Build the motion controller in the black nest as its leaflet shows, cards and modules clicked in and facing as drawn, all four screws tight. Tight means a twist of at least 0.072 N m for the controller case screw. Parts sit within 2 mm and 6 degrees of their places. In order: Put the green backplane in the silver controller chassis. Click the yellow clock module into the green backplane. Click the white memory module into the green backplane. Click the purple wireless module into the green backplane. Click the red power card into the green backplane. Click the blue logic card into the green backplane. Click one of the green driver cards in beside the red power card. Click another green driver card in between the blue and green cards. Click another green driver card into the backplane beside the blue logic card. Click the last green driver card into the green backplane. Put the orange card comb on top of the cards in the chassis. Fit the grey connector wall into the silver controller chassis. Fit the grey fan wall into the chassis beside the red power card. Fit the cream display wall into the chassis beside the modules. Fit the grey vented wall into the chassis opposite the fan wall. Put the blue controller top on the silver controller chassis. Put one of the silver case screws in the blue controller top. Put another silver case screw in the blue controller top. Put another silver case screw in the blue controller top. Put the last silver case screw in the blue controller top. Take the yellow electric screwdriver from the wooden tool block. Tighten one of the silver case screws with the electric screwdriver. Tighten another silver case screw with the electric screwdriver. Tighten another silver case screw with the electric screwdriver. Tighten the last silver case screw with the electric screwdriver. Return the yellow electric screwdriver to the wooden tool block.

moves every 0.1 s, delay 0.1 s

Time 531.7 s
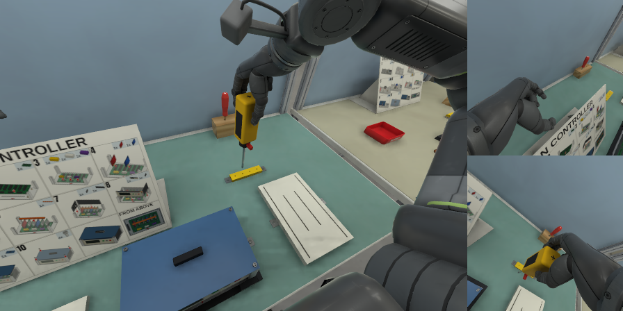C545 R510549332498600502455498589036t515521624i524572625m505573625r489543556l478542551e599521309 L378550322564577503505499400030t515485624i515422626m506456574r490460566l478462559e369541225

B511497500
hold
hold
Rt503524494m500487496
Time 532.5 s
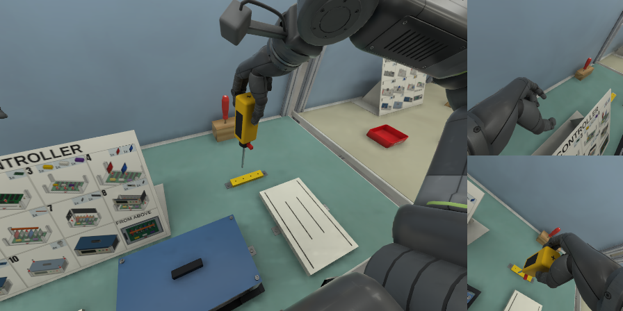C545 R509549333498600502455498589037t514521624i524572625m506573625r489543556l478542551e599522311 L378550322564577503505500400030t515485624i515422626m506456574r490460566l478462559e369541227

hold
R502499508
R502501520500501500500
R503504537500502500500
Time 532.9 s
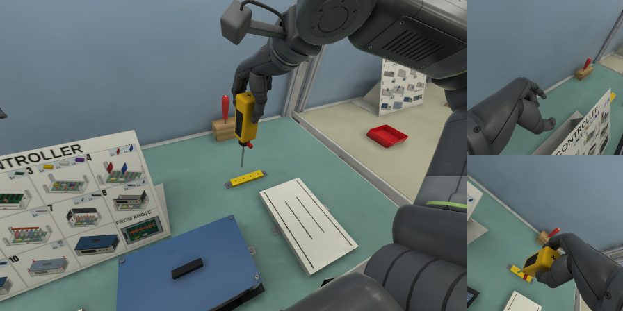C545 R510549337498600502455498589037t514521624i524572625m506573625r489543556l478542551e599523312 L378550322564577503505500400030t515485624i515422626m506456574r490460566l478462559e369541228

R503506549500502500500
R504507558500503500500e493508509
R504507563500503500500e490506510
R504506565501503500500t503525493i498489498e486505512
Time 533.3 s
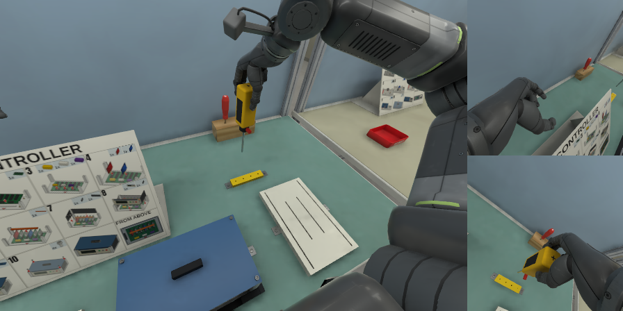C545 R511552360498600501459499591037t514521624i524572625m506573625r489543556l478542551e595526316 L378550322564577503505500400030t515485624i515422626m506456574r490460566l478462559e369541227

R503507565501503500500e482505514
R504507565501503500500e479506515
R504507566501503501500e474505516
R503507566502503501500e469505517
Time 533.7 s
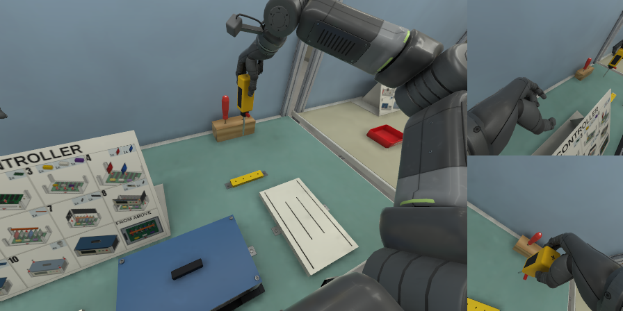C545 R512556387499600501462499593037t515521624i524572625m506573625r489543556l478542551e587528322 L378550322564577503505500400030t515485624i515422626m506456574r490460566l478462559e369541227

R503507565502503500500e463504517
R503506560501503500500e459506516
R503504552e456506515
R502502539502502500500
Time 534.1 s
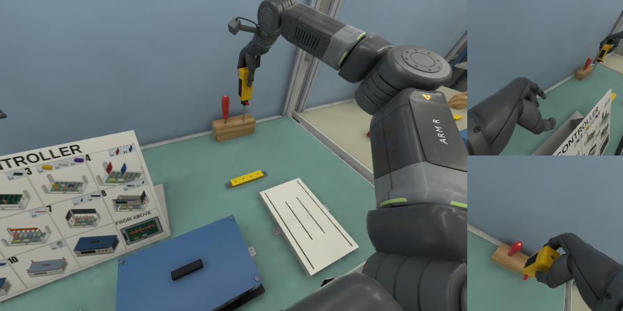C545 R514560412499600500466499594036t515521624i524572625m506573625r489543556l478542551e570530329 L378550322564577503505500400030t515485624i515422626m506456574r490460566l478462559e369541226

R501500526
R500498512
hold
hold
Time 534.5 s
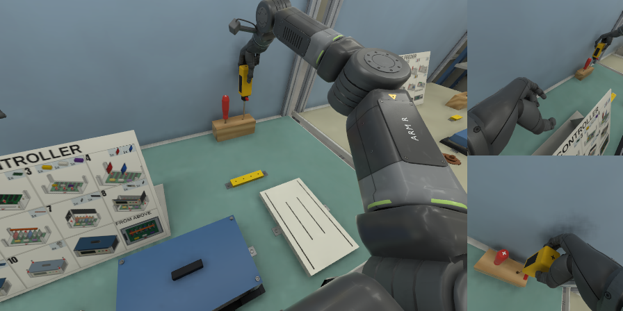C545 R514561420499600502467498594036t515521624i524572625m506573625r489543556l478542551e563532330 L378550322564577503505500400030t515485624i515422626m506456574r490460566l478462559e369541226

hold
hold
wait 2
R500497499 L501499499
hold
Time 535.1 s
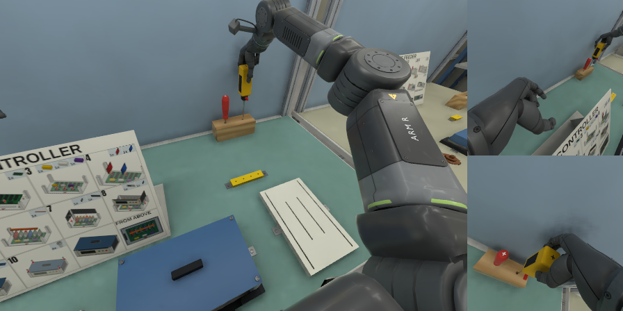C545 R514561420499600502467497594036t515521624i524572625m506573625r489543556l478542551e563532330 L378550322564577503505500400030t515485624i515422626m506456574r490460566l478462559e369541226

hold
hold
R501500498500499501500
R501502499500499502500
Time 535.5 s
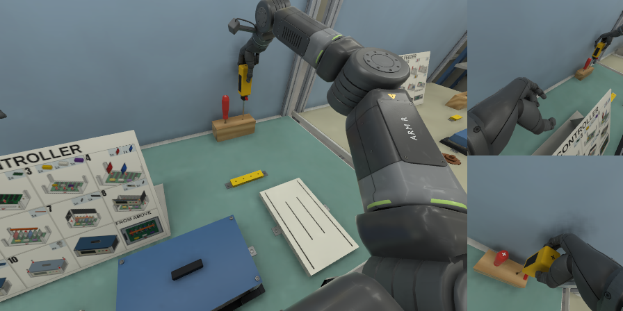C545 R514561420498600502467497594036t515521624i524572625m506573625r489543556l478542551e563532330 L378550322564577503505500400030t515485624i515422626m506456574r490460566l478462559e369541227

R501503499
R501502499
R501502498
R501502498
